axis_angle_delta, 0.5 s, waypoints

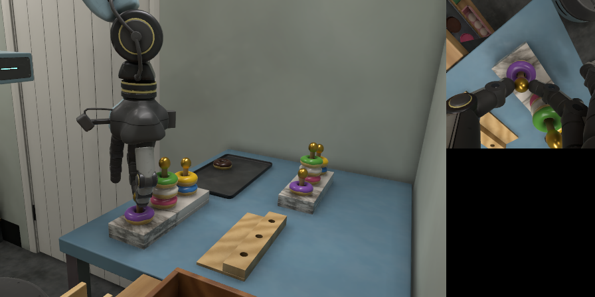R 687 -79 91, -2 1 -100, -65 76 2, 19, tips 0 -21 174, 30 95 176, 0 22 177, -30 95 176. Camera 1001 -638 367, -26 92 -28, 96 28 5

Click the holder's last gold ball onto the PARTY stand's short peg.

position: 0.0 0.0 2.3; rotation: -0.49 -0.82 0.30 0.1; gripper: 3.5; thumb: 0.0 -1.0 0.1; index: 0.0 2.5 -1.6; middle: 0.0 0.6 0.1; ring: 0.0 2.2 -1.3
